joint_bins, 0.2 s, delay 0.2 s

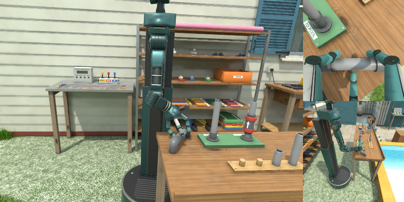R joints 0 5 103 65 -111 69, 414 163 61, 22 47 -85, 60 -76 -26, 76, tips 0 -46 152, 40 23 152, -40 23 152. Torso joints 741. Base. Camera 1332 65 502, -96 -7 -28, -9 100 4

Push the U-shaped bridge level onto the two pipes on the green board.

128 128 128 128 128 128 97 128 137 128 121 124 128 133 124 131 128 128 128 128
